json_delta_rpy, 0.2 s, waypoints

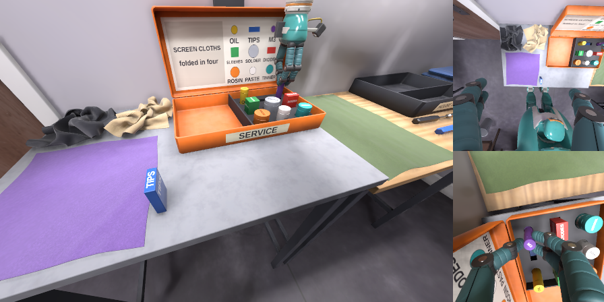R 616 -311 82, -2 1 -100, -99 10 3, 10, tips 0 -15 145, 12 13 147, -12 12 147. L 484 148 469, 0 0 -100, 0 -100 0, 126, tips 0 75 145, 12 -74 147, -12 -74 147. Base. Head -15 42. Camera 189 -22 227, 72 -19 -67, -26 -97 0

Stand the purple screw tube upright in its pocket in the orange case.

{"right": {"position": {"x": 0.0, "y": 0.0, "z": -12.0}, "rotation": {"roll": -0.2, "pitch": -0.6, "yaw": -0.1}, "grip": 0.00, "thumb": {"thumb_x": 0.0, "thumb_y": 5.5, "thumb_z": -1.9}, "index": {"index_x": 0.0, "index_y": -4.9, "index_z": -1.9}, "middle": {"middle_x": 0.0, "middle_y": -4.4, "middle_z": -1.3}}, "left": {"position": {"x": 0.6, "y": 0.5, "z": -0.5}, "rotation": {"roll": 0.2, "pitch": -0.2, "yaw": 0.2}}, "base": {"forward": 0.1, "left": -0.1, "turn_left": 0.0}, "head": {"pan": 0.2, "tilt": -0.1}}
